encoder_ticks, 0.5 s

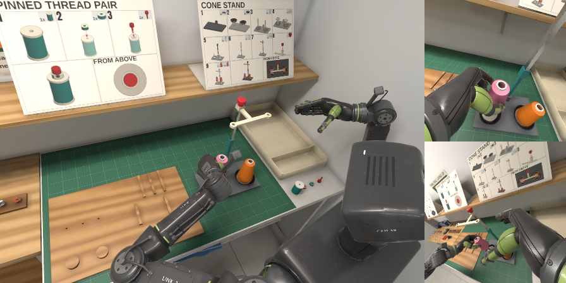R joints 26 51 37 126 98 -93 72, 358 -284 1183, 16 89 -42, 98 -18 0, 96, tips 15 -12 123, 21 106 124, 4 106 125, -13 107 122, -28 104 102. L joints 58 32 -65 125 26 -73 112, 467 -30 970, 17 -72 -67, -98 -22 -1, 29, tips 16 -15 124, 16 -72 126, 7 -45 63, -10 -43 56, -22 -41 51. Torso joints 378. Base. Camera 43 415 1681, 53 -48 -70, -56 -81 14
2344,2628,2469,3485,3162,995,2866,96,15,-12,123,21,106,124,4,106,125,-13,107,122,-28,104,102,2705,2410,1312,3474,2345,1222,3324,29,16,-15,124,16,-72,126,7,-45,63,-10,-43,56,-22,-41,51,378,0,0,2048

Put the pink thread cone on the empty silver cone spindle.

2345,2629,2468,3485,3163,995,2867,96,15,-12,123,21,106,124,4,106,125,-13,107,122,-28,104,102,2660,2421,1278,3455,2284,1273,3335,14,18,-37,120,18,-52,120,7,-45,63,-10,-44,55,-21,-41,51,378,0,0,2048
